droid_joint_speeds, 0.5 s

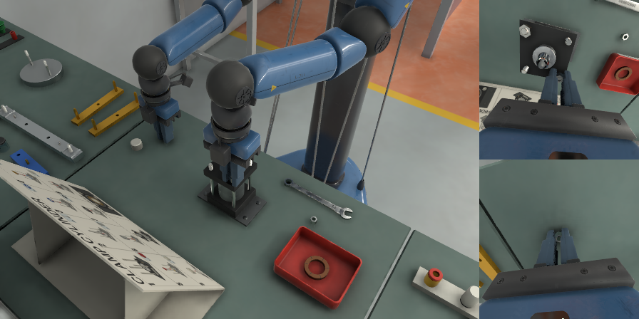R joints 1 9 78 0 -88 0, 489 -221 864, 0 0 -100, 2 100 0, 12. L joints -17 27 74 0 -101 19, 575 68 985, 0 0 -100, -4 100 0, 12. Torso joints 827. Base. Camera 977 389 1599, -54 -41 -74, -59 80 -1

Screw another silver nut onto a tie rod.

[0.00, 0.00, 0.00, 0.00, 0.00, 0.00, 1.00, 0.00, 0.00, 0.01, 0.01, 0.00, -0.89, 0.71, 0.000, 0.000, 0.000, 0.000]
